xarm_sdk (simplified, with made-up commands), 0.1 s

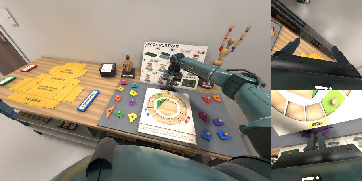R 561 -370 49, 0 0 -100, 45 89 0, 11. L 376 383 242, 0 0 -100, 0 100 0, 110. Base. Camera 108 -20 534, 69 -17 -71, -24 -97 0
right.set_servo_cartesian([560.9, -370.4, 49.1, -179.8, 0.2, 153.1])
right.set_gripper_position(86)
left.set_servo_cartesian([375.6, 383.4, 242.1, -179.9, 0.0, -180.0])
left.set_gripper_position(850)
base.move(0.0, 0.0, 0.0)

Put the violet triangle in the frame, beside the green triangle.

right.set_servo_cartesian([550.8, -365.0, 67.6, -180.2, 0.1, 142.6])
right.set_gripper_position(2)
left.set_servo_cartesian([375.5, 383.4, 242.1, -179.9, 0.0, -180.0])
